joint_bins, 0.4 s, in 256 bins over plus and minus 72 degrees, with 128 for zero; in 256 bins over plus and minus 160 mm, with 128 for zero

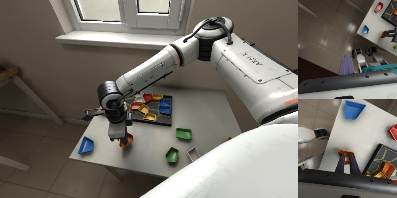R joints 99 20 -112 109 -88 69 19, 382 -49 46, 0 0 -100, 92 -38 0, 16. L joints -6 128 31 117 -47 90 -140, 326 297 321, 0 0 -100, 0 -100 0, 0. Torso joints 325. Base. Head -28 46. Camera 141 -38 516, 62 -33 -72, -47 -88 0

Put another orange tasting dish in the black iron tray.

130 133 128 112 136 130 139 36 128 128 128 128 128 128 128 1 129 128 128 128 128 128
